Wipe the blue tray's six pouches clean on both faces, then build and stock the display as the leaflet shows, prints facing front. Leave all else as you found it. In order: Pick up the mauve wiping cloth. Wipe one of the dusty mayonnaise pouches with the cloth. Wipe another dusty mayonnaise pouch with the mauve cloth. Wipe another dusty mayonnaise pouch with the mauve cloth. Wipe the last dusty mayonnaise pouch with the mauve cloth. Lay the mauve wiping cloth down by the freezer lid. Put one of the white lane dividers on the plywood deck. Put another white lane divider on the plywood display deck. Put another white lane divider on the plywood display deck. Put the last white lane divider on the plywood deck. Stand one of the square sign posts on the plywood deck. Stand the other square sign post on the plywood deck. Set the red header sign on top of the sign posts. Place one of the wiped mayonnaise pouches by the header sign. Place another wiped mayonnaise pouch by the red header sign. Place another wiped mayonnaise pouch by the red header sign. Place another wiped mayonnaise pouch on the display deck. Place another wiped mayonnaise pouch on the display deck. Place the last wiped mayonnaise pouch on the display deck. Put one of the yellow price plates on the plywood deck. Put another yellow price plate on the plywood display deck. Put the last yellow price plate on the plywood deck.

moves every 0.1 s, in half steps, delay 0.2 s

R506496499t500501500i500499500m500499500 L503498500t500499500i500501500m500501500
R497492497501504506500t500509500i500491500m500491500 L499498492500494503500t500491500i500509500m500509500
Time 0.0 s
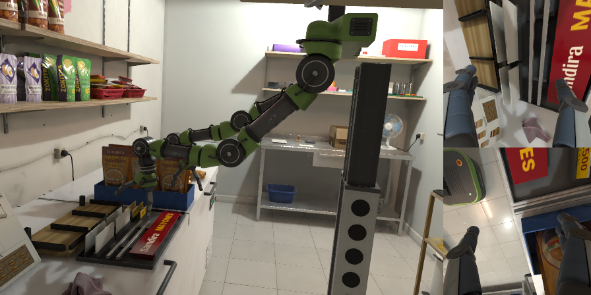C510 R468623668500600500404500527126t500425646i512574647m488574647e531537658 L423618580454588513584548476126t500575645i512426647m488426647e518555554

R483486496501510511500t500512500i500488500m500488500 L494498479501486506500t500488500i500512500m500512500
R463478495503522521500t500511500i500489500m500489500 L486498460501470508500t500489500i500511500m500511500
R441466496506534528500t500510499i500490499m500490499 L479498441501456511500t500489500i500511500m500511500
R422450498506546534500t500511500i500489500m500489500 L475500420503440515500t500489500i500511500m500511500
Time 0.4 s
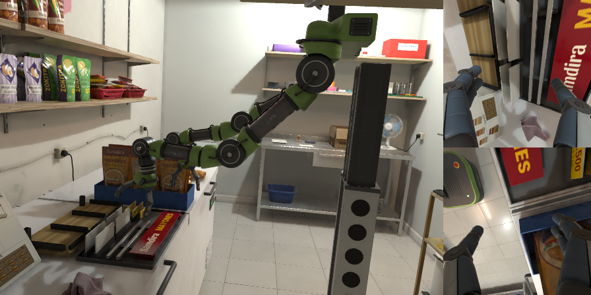C510 R464622668495600501405495532109t500436646i512562647m488562647e532539657 L422618578451587510585550482110t500564646i512437647m488437647e518556553

R409434500505556538500t500511500i500489500m500489500 L471500403503428518500t500489500i500511500m500511500
R408420505503564541500t500512500i500488500m500488500 L476500394505420519500t500489500i500511500m500511500
R416410508503570541500t500511500i500489500m500489500 L482498389506418518500t500489500i500511500m500511500
R427400513501572537500t500511500i500489500m500489500 L492498390509418518500t500489500i500511500m500511500
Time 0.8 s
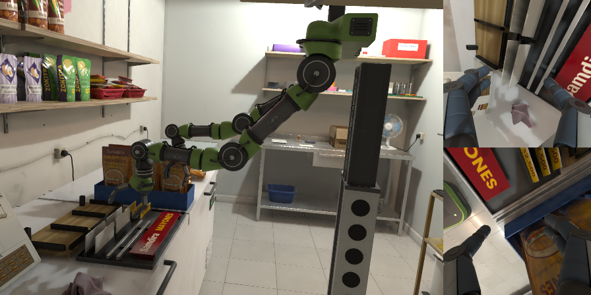C510 R447611668474596510426473561080t500451646i512548647m488548647e534541657 L416618560443581488578559520081t500550646i512451647m488451647e520558548

R438394516498574534500t500511500i500488500m500488500 L499498391509416518500t500497500i500502500m500502500
R452390517495574532500t500512500i500488500m500488500 L507500394512416517500t500489498i500509499m500509499
R465390520493576528500t500512500i500488500m500488500 L513502396513416516500t500498500i500502500m500502500
R481388520490576525500t500503499i500497499m500497499 L519504402514416514500t500489498i500509499m500509499
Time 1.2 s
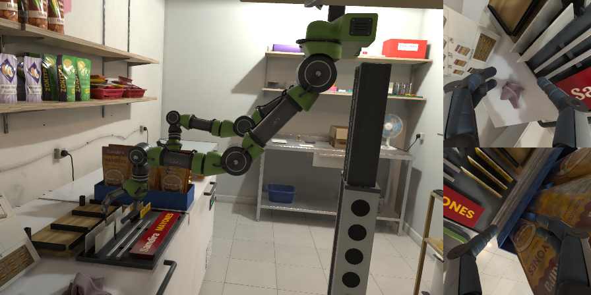C510 R437596671464591522459463583057t500462646i512536647m488536647e536544657 L415618544446577468557563553067t500542646i512458647m488458647e522561543

R492386522488576524500t500511497i500491498m500491498 L524506405517418514500t500502500i500499500m500499500
R506388521485576521500t500503499i500498499m500498499 L530508413520418514500t500502500i500499500m500499500
R518390522483576520500t500511498i500492499m500492499 L532508417520418514500
R529392521482576519500t500499501i500499501m500499501 L535508423523418513500
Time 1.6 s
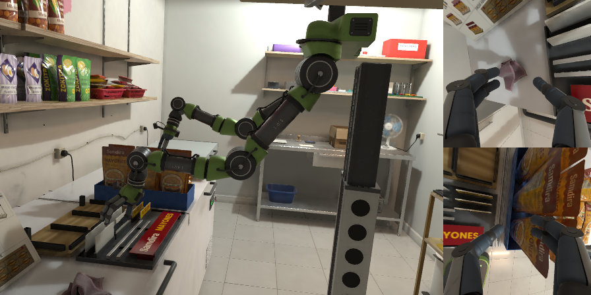C510 R434577674464587533503466594038t500472644i512528646m488528646e538546657 L419619527459577452521559578059t500538645i512462646m488462646e525563538

R536396519480576518500t500504500i500496500m500496500 L537510430523418513500
R543400517478576518500t500496502i500502501m500502501 L539510437525418513500
R550404515478576518500 L539510444528420513500
R552414512476570517500t500497501 L539512449530422514500
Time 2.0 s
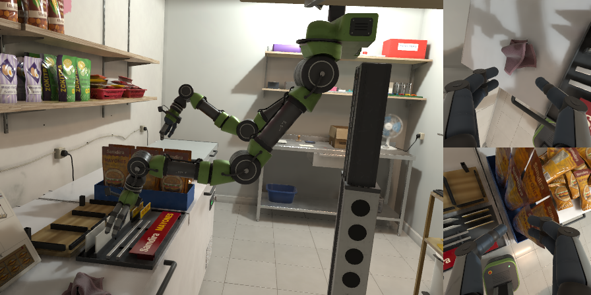C510 R440557678471588538552481584034t500474645i512525646m488525646e539548657 L425622513480583448471546584062t500540645i512461646m488461646e528565534

R551424511479564516500 L538512454531422515500
R543440507480552515500 L536512460533422514500
R535456505485538511500 L534512466535422514500
R523472503491524508500 L527508470537424515500
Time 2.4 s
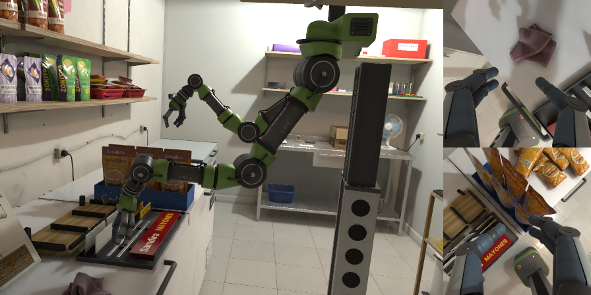C510 R448545679476590536579497562038t500472646i512527647m488527647e541550657 L432624506495591459433528569062t500540645i512461646m488461646e532567530

L524508473538426516500
L519504480537432515500
L517502483535438514500
L513498487528450513500
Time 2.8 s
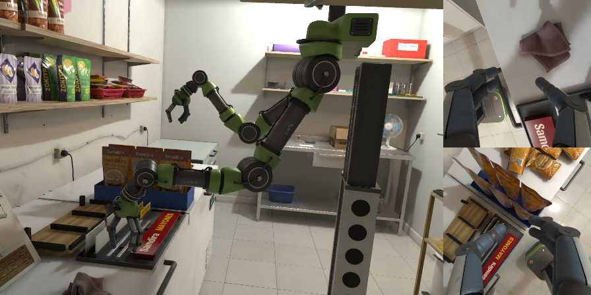C510 R450543680476590535583500556038t500472646i512527647m488527647e541550657 L435626502500597476410511543062t500540645i512461646m488461646e536569527

L509498492521462509500
L507498495513476506500
hold
hold
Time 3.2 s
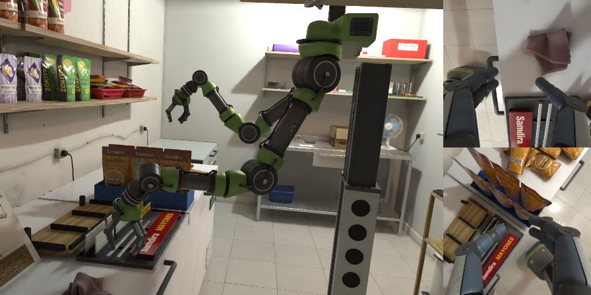C510 R450543680476590535583500556038t500472646i512527647m488527647e541550657 L436626501499600490402501520062t500540645i512461646m488461646e538570525

hold
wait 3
R506498502 L504494501
R507498504
hold
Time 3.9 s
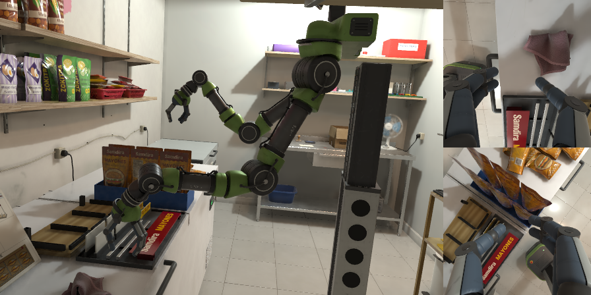C510 R450543680476590535583500556038t500472646i512527647m488527647e541550657 L436626501499600491402500518062t500540645i512461646m488461646e538570525

hold
L503498503
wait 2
B502500501
B509498504
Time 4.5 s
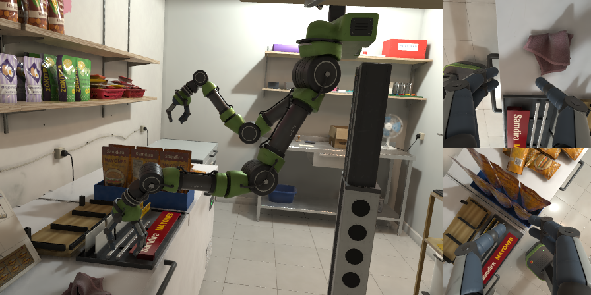C510 R450543680476590535583500556038t500472646i512527647m488527647e541550657 L437626501499600491402500518062t500540645i512461646m488461646e539570525

R502498501 B519496508
B528495513
B536494516
B543493519
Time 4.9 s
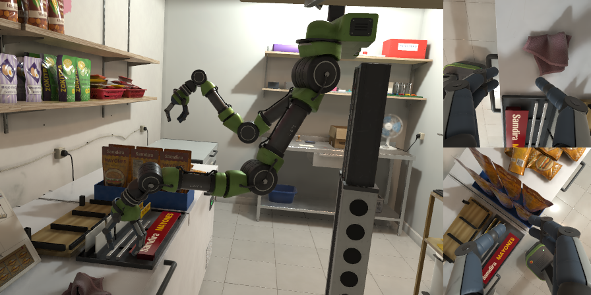C510 R445542679475590535582500557038t500472646i512527647m488527647e533550659 L434625500498600491401500517062t500540645i512461646m488461646e533570527

B547492521
B548492522
R508496499500500500500 B547492521
B544493520
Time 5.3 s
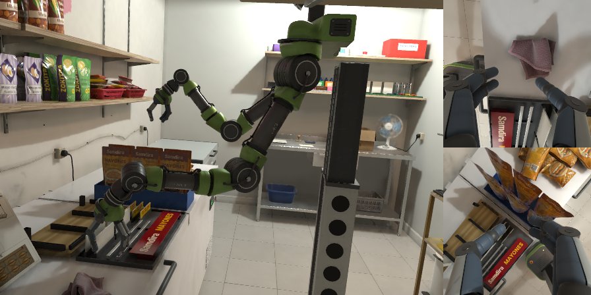C510 R420543678474591533579500562038t500472646i512527647m488527647e511550662 L421626498500600491401501511062t500540645i512461646m488461646e519570530

B540493518
B533494516
B525496512
B516498507
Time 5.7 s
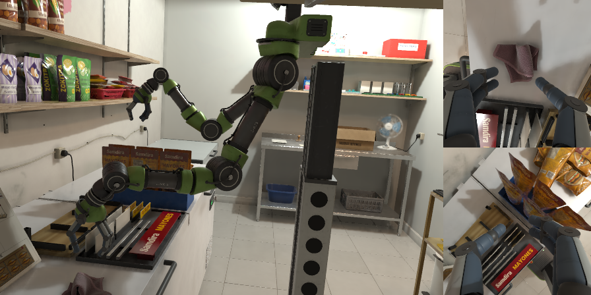C510 R399543674472591532575500566038t500472646i512527647m488527647e490550664 L409626495500600491400500505062t500540645i512461646m488461646e506570533

hold
hold
hold
hold
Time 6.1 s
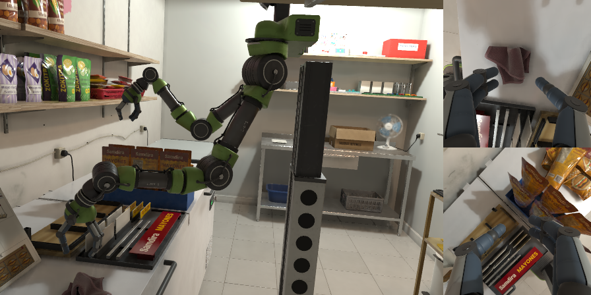C510 R392543672471591531574500568038t500472646i512527647m488527647e486550664 L406626493500600491400500503062t500540645i512461646m488461646e503570533

hold
hold
hold
hold
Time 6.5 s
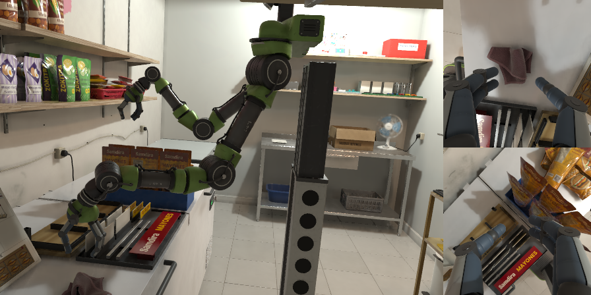C510 R393543672471590531574500568038t500472646i512527647m488527647e486550664 L406626493500600491400500503062t500540645i512461646m488461646e503570533

hold
hold
hold
hold
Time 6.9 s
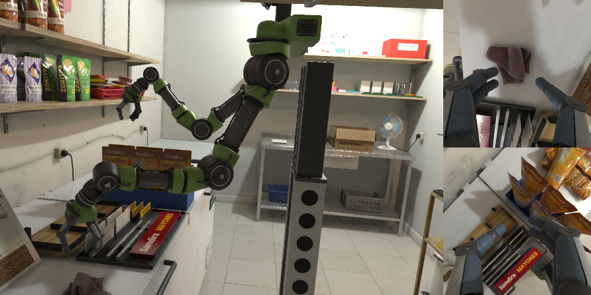C510 R392543672471591531574500568038t500472646i512527647m488527647e486550664 L406626493500600491400500503062t500540645i512461646m488461646e503570533

hold
L500520500
L498542499
L497568497
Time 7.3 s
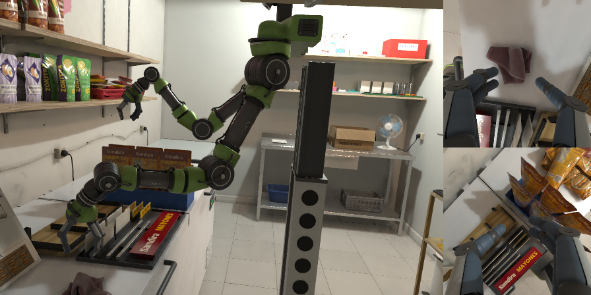C510 R392543672471591531574500568038t500472646i512527647m488527647e486550664 L406626493500600491400500503062t500540645i512461646m488461646e503570533

L495580496
L497580497
L500572500
L500562500
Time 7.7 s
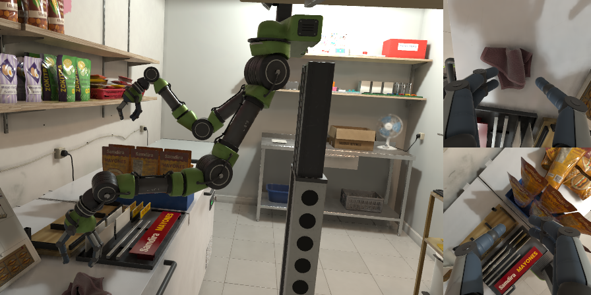C510 R392543672471590531574500568038t500472646i512527647m488527647e486550664 L405637493500600491400501503062t500540645i512461646m488461646e500569532

L502554501
L503550503
L504542501
L504528501
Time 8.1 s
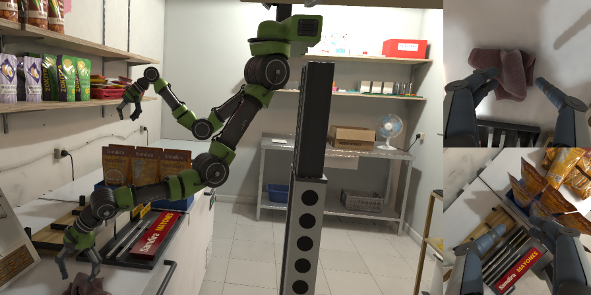C510 R392543672471591531574500568038t500472646i512527647m488527647e486550664 L404648492500600491400501503062t500540645i512461646m488461646e498567531

hold
hold
L502498501t500496500i500504500m500504500
Lt500495500i500505500m500505500
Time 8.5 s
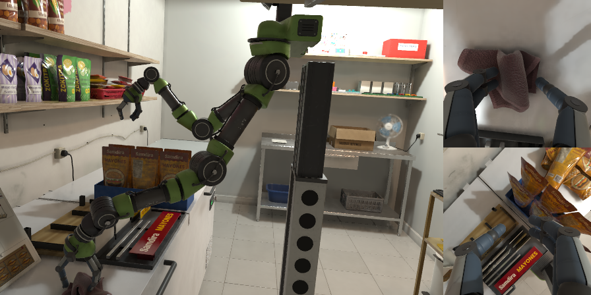C510 R392543672471591531574500568038t500472646i512527647m488527647e486550664 L405653492500600491400500503062t500540645i512461646m488461646e496566530

Lt500495500i500505500m500505500
Lt500495500i500505500m500505500
Lt500495500i500505500m500505500
Lt500495500i500505500m500505500
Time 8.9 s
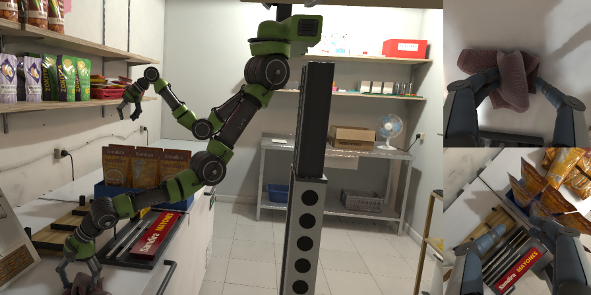C510 R392543672471591531574500568038t500472646i512527647m488527647e486550664 L405653492500600491400500503053t500535645i512465647m488465647e496566530

Lt500495500i500505500m500505500
Lt500495500i500505500m500505500
Lt500495500i500505500m500505500
Lt500495500i500505500m500505500
